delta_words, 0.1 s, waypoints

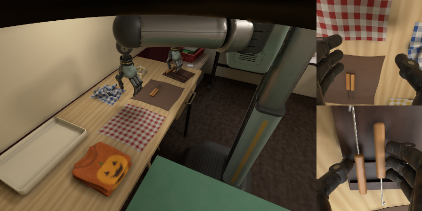R 118 633 1194, 0 100 1, 80 1 -60, 47, tips 0 -32 145, 23 31 147, 0 32 147, -23 32 147. L -150 531 773, -1 100 0, -90 -1 43, 74, tips 0 47 145, 23 -45 147, 0 -45 147, -23 -45 147. Base. Camera 1446, 0 64 77, 100 -1 0

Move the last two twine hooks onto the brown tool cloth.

R left 1 away 1 close 8t500504500i500495500m500495500r500495500 L near 1 tipaway 1 ccw 1 open 1t500500500i500500500m500500500r500500500 B499500500
